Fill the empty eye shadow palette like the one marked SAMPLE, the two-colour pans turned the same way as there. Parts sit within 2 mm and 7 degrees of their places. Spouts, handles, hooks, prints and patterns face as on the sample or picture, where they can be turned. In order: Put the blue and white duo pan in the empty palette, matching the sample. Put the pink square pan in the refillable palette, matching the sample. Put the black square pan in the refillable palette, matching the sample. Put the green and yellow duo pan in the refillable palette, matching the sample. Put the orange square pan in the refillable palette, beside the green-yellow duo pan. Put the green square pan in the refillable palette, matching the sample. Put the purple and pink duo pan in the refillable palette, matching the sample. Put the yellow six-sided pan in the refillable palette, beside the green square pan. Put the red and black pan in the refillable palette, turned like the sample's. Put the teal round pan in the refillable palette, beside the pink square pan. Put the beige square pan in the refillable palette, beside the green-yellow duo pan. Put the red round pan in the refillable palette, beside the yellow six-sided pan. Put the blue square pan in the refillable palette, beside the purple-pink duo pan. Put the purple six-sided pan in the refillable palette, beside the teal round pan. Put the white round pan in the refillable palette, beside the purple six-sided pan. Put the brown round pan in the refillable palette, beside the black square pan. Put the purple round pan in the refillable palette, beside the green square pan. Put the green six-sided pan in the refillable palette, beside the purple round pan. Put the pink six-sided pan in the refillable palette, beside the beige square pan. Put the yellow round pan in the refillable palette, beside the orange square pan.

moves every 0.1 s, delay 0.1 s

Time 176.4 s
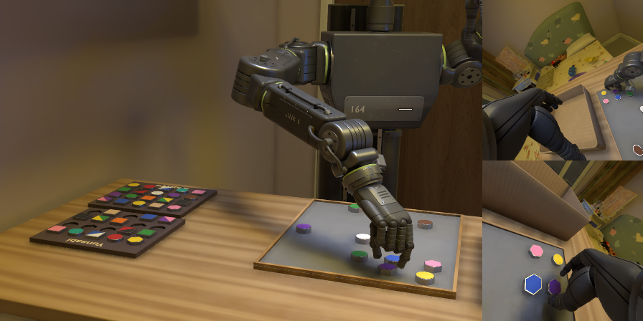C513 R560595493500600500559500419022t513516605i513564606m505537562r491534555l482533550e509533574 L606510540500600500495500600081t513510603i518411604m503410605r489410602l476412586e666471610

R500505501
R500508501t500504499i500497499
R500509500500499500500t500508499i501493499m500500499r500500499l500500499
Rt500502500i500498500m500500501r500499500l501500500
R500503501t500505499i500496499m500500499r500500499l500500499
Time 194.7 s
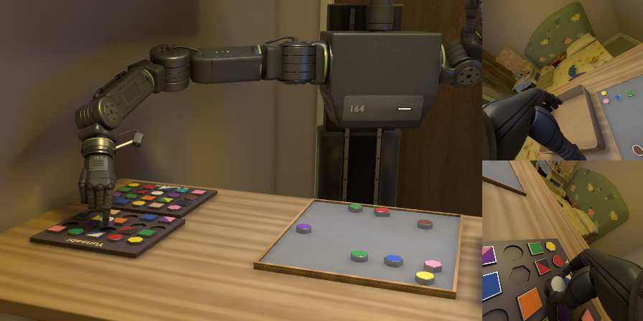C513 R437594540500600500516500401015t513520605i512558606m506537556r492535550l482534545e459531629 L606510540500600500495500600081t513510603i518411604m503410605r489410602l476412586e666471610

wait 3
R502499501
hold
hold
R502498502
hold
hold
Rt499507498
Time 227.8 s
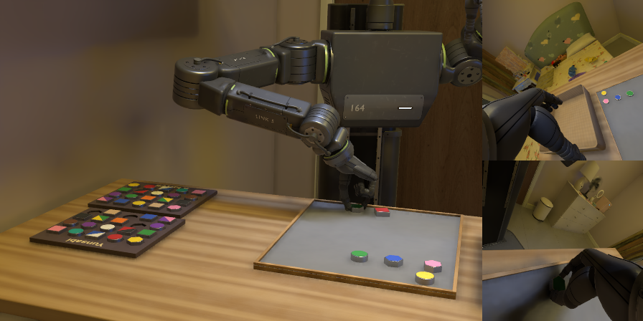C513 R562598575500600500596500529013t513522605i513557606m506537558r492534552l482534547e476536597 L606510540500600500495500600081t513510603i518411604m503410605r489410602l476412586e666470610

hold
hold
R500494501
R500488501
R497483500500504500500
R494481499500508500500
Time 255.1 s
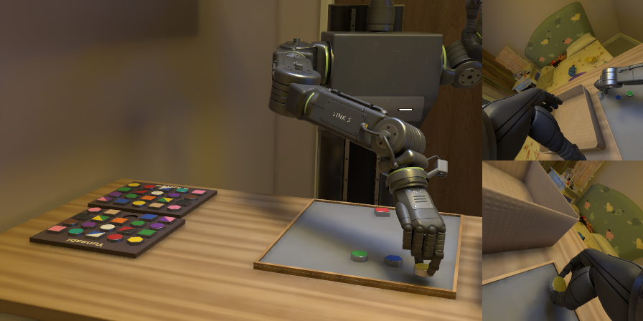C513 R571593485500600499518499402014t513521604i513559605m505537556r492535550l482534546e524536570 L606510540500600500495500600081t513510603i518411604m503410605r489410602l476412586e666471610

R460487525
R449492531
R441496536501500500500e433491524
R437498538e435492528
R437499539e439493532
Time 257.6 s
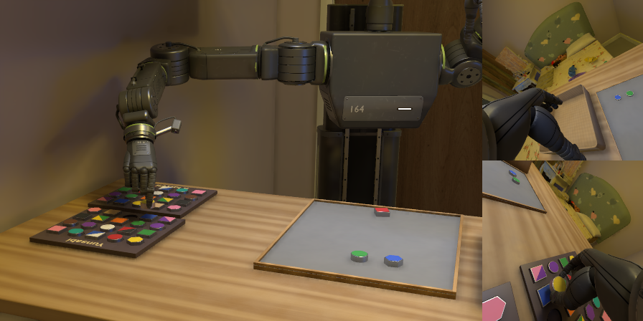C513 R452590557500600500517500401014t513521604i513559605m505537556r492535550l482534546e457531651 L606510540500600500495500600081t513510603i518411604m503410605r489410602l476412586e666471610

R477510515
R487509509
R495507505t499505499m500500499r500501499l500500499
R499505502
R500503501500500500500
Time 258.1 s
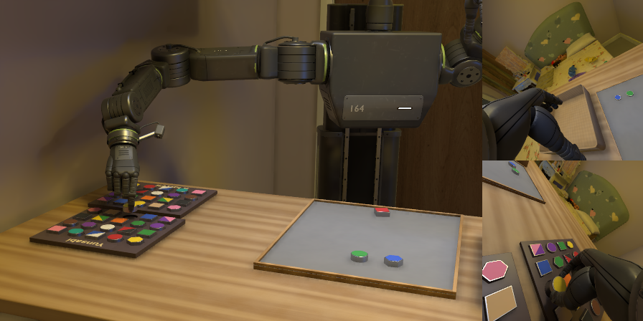C513 R445594560500600500516500401014t512521604i513559605m505537556r492535550l482534545e457532653 L606510540500600500495500600081t513510603i518411604m503410605r489410602l476412586e666470610

hold
R501500501
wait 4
R502498501
hold
Rt501505499
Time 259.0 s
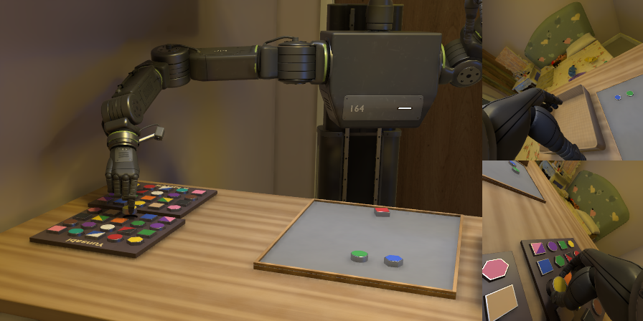C513 R445595560500600500516500401014t512521604i513559605m505537555r492536550l482534545e457532653 L606510540500600500495500600081t513510603i518411604m503410605r489410602l476412586e666470610

R502499500
hold
hold
R501499501
R500501501
R500504502
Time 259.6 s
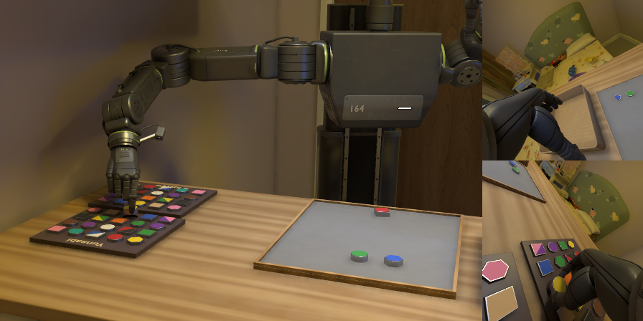C513 R446595560500600500516500401014t512521604i513559605m505537555r492536550l482534545e457532652 L606510540500600500495500600081t513510603i518411604m503410605r489410602l476412586e666470610

R500506502
R500506501
R500505501
R500503501
R501502501
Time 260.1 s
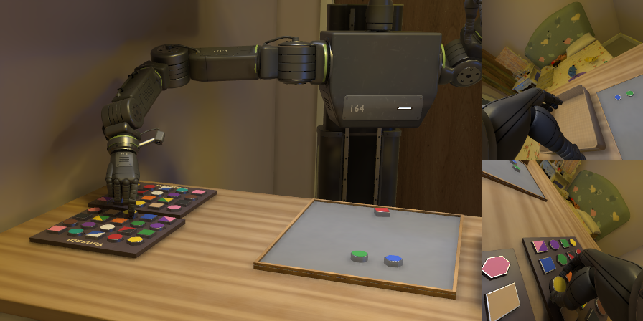C513 R445597560500600500516500401014t512521604i513559605m505537555r492536550l482534545e457532652 L606510540500600500495500600081t513510603i518411604m503410605r489410602l476412586e666470610

hold
hold
hold
Rt501504500i500496500
Rt500501500i500499500
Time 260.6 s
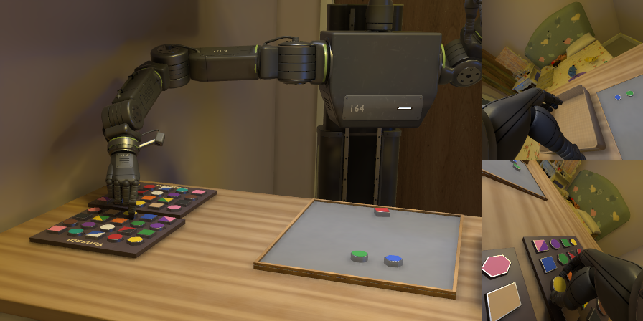C513 R445598560500600500516500401014t512521604i513559605m505537555r492536550l482534545e457532652 L606510540500600500495500600081t513510603i518411604m503410605r489410602l476412586e666470610

Rt500499500i500501500
Rt500499500i500502500
Rt500498500i500502500
hold
hold
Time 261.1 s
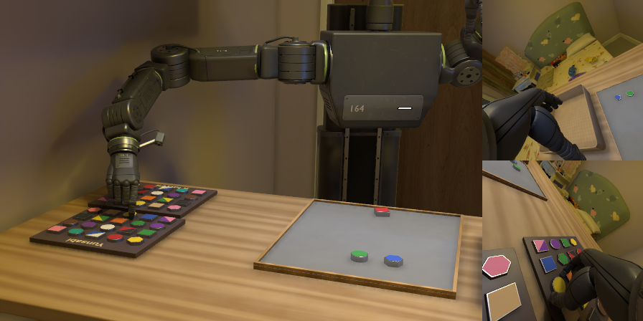C513 R445598560500600500516500401017t512519604i513561605m505537555r492536550l482534545e457532652 L606510540500600500495500600081t513510603i518411604m503410605r489410602l476412586e666470610

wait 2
R500497501
R500495501i500501500
R500490501t500498500m500500501r500500501l500500501
R501485501t500497500i500502500m500500504r500498503l500500502
R499481501500503500500t501491500i500507500m500500505r500499504l500500503
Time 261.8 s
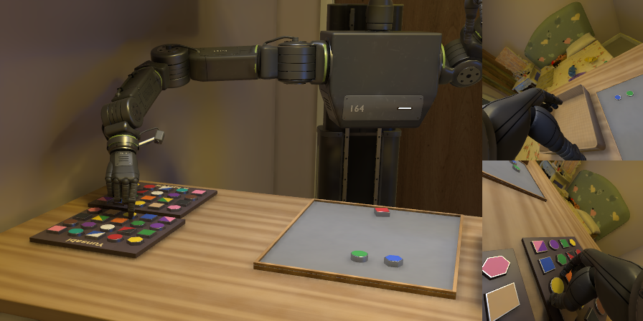C513 R445595560500600500516500401020t512517604i513562605m505537557r492535551l482534546e457532652 L606510540500600500495500600081t513510603i518411604m503410605r489410602l476412586e666470610

R495480501500507500500t501487500i500513500m500500505r500499504
R489480501500513500500t500483500i500516500r500500502
R483481501500518500500t500482499i500515500r500500502l500500501
R476479501500522500500t500484499i500514499m500500501l500499502
R472475501500523500500
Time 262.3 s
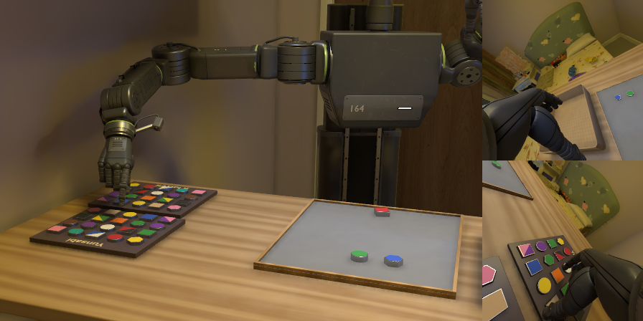C513 R440588561500600500498500400054t513494604i513584605m505537562r492534555l482534549e457531654 L606510540500600500495500600081t513510603i518411604m503410605r489410602l476412586e666470610

R470469501500523501500
R471465501500523501500
R474467501500522501500i500501500
R479472501499520500500
R486480501500516500500
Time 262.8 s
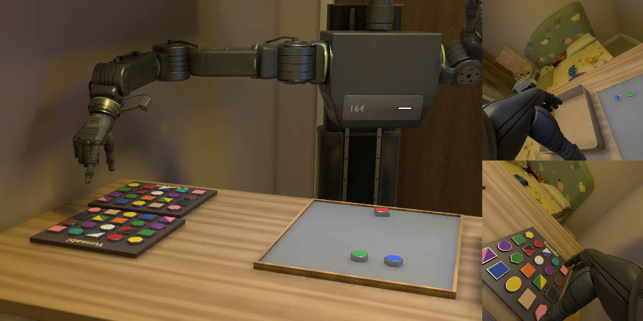C513 R428575561500600500465500406061t513489603i513589604m505537562r492534555l482533550e457529654 L606510540500600500495500600081t513510603i518411604m503410605r489410602l476412586e666470610

R491487501500511500500
R496492501500507501500
hold
hold
hold
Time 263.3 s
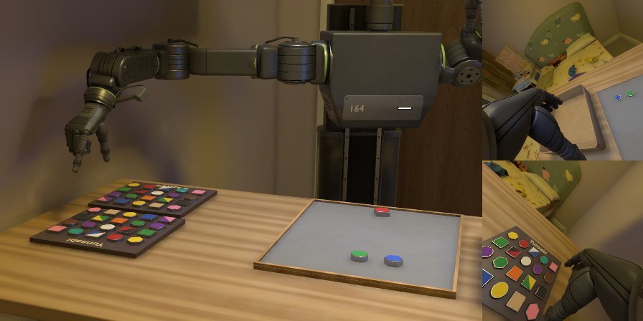C513 R426572561500600500458500409061t513489603i513588604m505537562r492534555l482533550e457529654 L606510540500600500495500600081t513510603i518411604m503410605r489410602l476412586e666470610

hold
hold
hold
hold
hold
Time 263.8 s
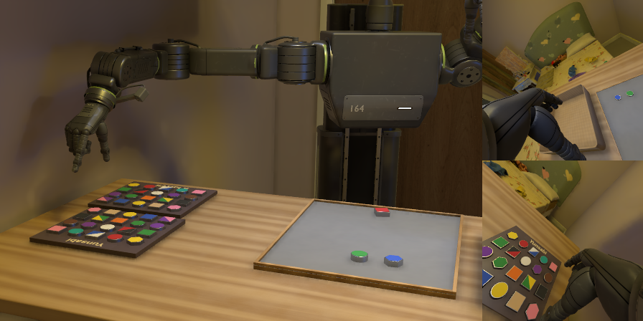C513 R426572561500600500458500409061t513489603i513588604m505537562r492534555l482533550e457529654 L606510540500600500495500600081t513510603i518411604m503410605r489410602l476412586e666470610

hold
hold
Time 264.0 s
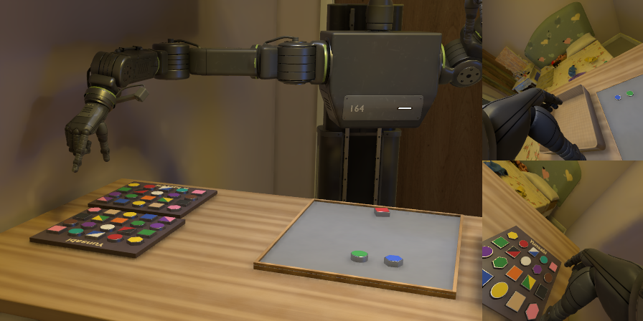C513 R426572561500600500458500409061t513489603i513588604m505537562r492534555l482533550e457529654 L606510540500600500495500600081t513510603i518411604m503410605r489410602l476412586e666470610

hold
hold
hold
hold
hold
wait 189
done
